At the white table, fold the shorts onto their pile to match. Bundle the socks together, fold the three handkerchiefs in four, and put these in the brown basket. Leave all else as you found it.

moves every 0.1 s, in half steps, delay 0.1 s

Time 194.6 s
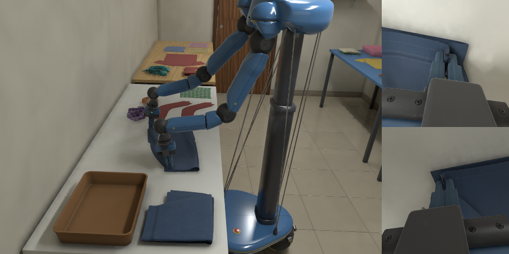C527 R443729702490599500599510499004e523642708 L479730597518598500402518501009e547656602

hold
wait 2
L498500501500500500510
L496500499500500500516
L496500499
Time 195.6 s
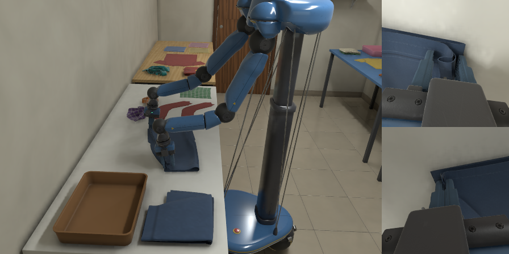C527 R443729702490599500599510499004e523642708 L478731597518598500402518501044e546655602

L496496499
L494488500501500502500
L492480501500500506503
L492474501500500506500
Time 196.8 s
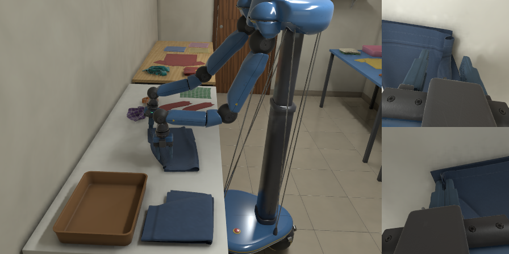C527 R443729702490599500599510499004e523642708 L473718597507600500400507501055e549657602

hold
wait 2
R498500501500500500510
R498500501500500500523
R496498499
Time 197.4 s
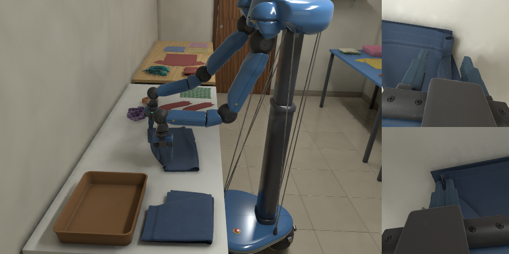C527 R443729702490599500599510499004e523641708 L473718597507600500400507501056e549656602

R496498499500500500536
hold
R498498501500500500528
R496486501
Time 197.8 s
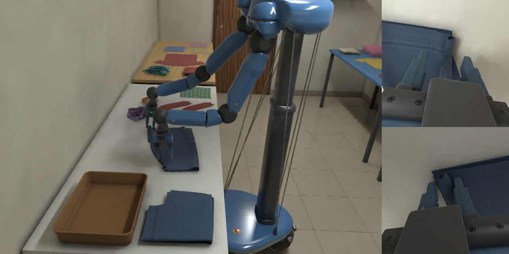C527 R442729702490599500599510499037e522641708 L473718597507600500400507501056e549656602

R496472499500500500504
R496462499
R496456499500500500503
R496458499
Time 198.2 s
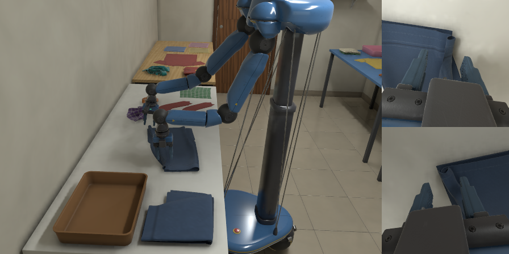C527 R441722702489599500599511499050e523642708 L473718597507600500400507501056e548656602

R496466499
R496482501
hold
hold
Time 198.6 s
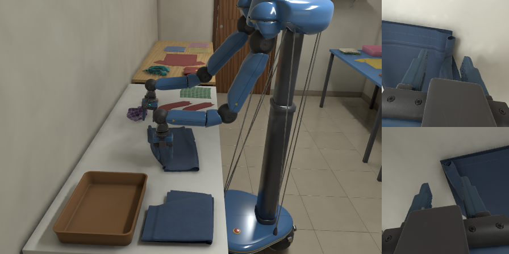C527 R440716702489599500599511499050e524642708 L473718597507600500400507501056e549656602

hold
R508494493502490499500 L504494505500508500500
R515492488502482499503 L506490511500518500500
R519492487502480499500 L506490513501522502500
R518490485502478499505 L506490511501522502500
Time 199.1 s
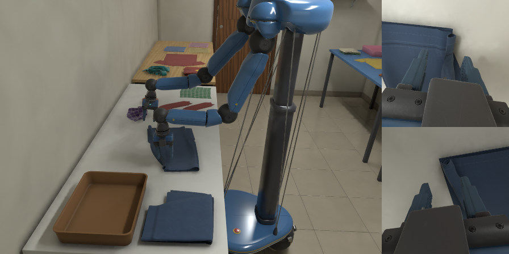C527 R441716700490599500599510506050e526644707 L473717598507600500401507507056e549657603

R518490485502476499500 L506490511500522500500
R518492485502476499505 L506490513500522500503
R518490485502476499500 L505488515501524502500
R520488485502474499500 L507488514503526501500
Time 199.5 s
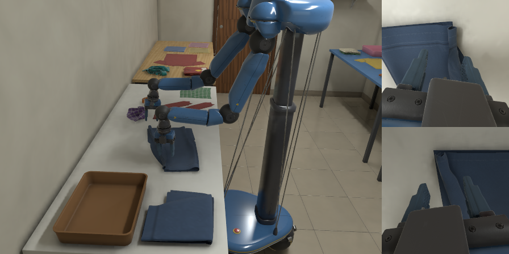C527 R445713697490599500597510523057e530647706 L475715601506600499403506524056e551657604

R522488484502472499500 L507488514502528499500
R523488481502472499504 L508486516500530500505
R525488481502472499500 L508486516501530502500
R525488481504470499503 L508486516503530501500
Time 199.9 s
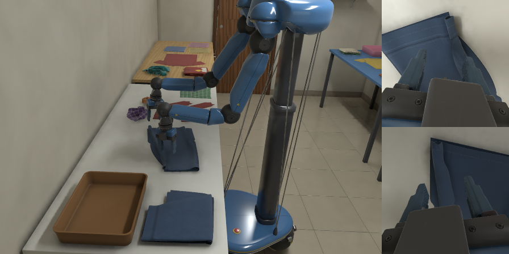C527 R450711693490600500590509543061e535649706 L476712604505600499411505545061e553658605

R525486479504468499500 L508484518502532499500
R525486479502468499500 L508486518500532500500
R527488480502466499500 L508486518501532502500
R527486480504466499505 L510484518503534501504
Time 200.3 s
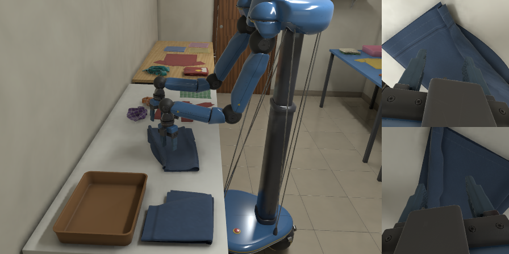C527 R455708689491600500577507564064e539652704 L478709608504600498424504565061e555659606

R527486480504468499500 L508484518503534501500
R526486478502468499500 L506484519501532502500
R525488479501468497500 L508486518500532500500
R525486481503468497504 L508486518500532500500
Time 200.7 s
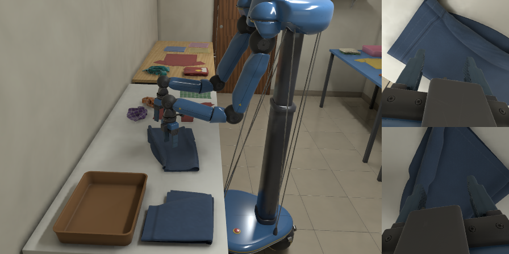C527 R462705684491600500558505581069e544654703 L480706612502600499443502582065e557659606

R523486481504470499500 L508486518503530501500
R521488482502472499500 L508486516503528501503
R523490481502472499500 L507488514500528500500
R522490484502472499504 L507488514500526500500
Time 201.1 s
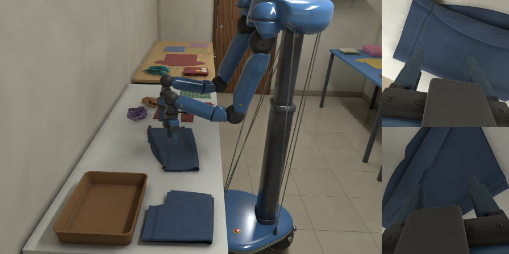C527 R467702680493600500538503593073e547655702 L481703616502600499464501593068e558660607

R520488485502474499500 L507488514503526501500
R518490485502478499500 L505488513503524501500
R518490485502478499500 L505490513500522500500
R516490486502478499503 L506490513500522500503
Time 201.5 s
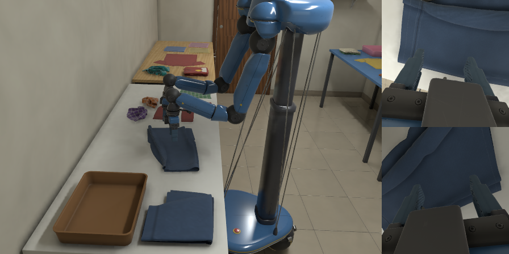C527 R471700677493600500518501598077e550656702 L483700619501600500483500599068e559660608

R517492488502480499500 L506490513501522502500
R515492488502482499500 L506492511501518502500
R510494492500488500500 L503494508500510500500
L501498502
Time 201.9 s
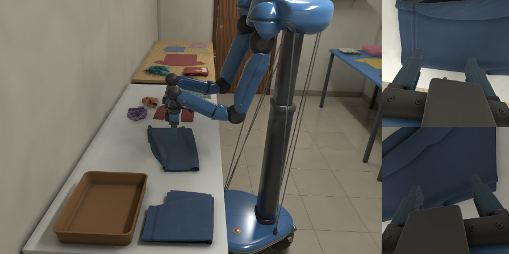C527 R475698674493600501503500600080e552657701 L484698622500600500499500600071e560660608

hold
hold
hold
hold
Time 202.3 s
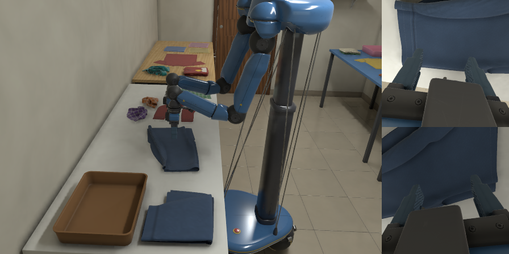C527 R475698673493600500501500600080e552657701 L484698622500600500501500600071e560660608

R500500500
R500508500e497508499 L500508500e500508500
R500522500e498522501 L500522500e500524500
R500538500e500536500 L500536500e500536500
R500548500e500542500 L500548500e502542499
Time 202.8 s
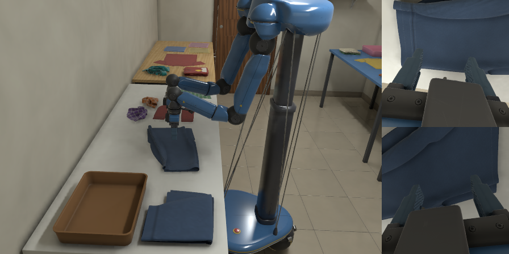C527 R475700673493600500501500600080e552659701 L484700622500600500500500600071e560662608

R500550500e500542500 L500550500e502542499
R500546500e500540500 L500546500e502540499
R500538500e500538500 L502538499e500540500
R503538501e500540500 L503538501e500540500
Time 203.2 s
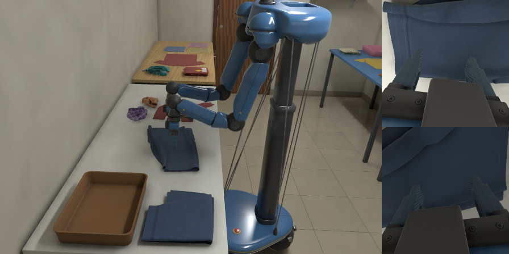C527 R475711673493600500501500600080e552668701 L484711622500600500500500600071e560671608

R500536500e500540500 L500536500e500540500
R500538500e497540499 L500538500e500540500
R500534500e497540499 L500534500e498540501
R500524500e497536499 L500524500e496536501
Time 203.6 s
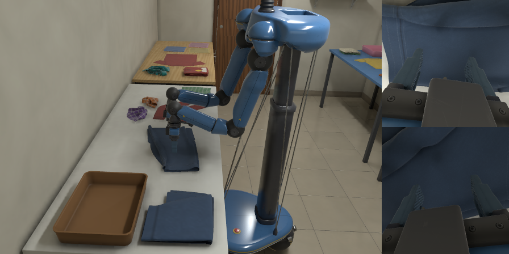C527 R475720673493600500501500600080e552677701 L484720622500600500500500600071e560680608

R500508500
hold
hold
hold
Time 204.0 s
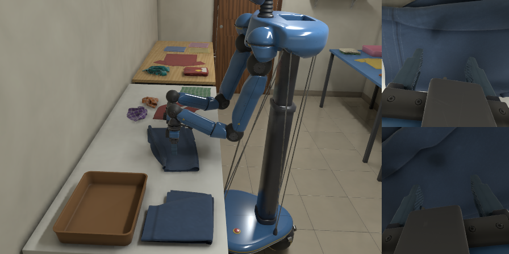C527 R475723673493600500501500600080e552682701 L484723622500600500500500600071e560685608

hold
R497508503501494497500 L498508501500496500500
R492516507501488496503 L498516501500490500500
R490520508501484496500 L496520501502484499500
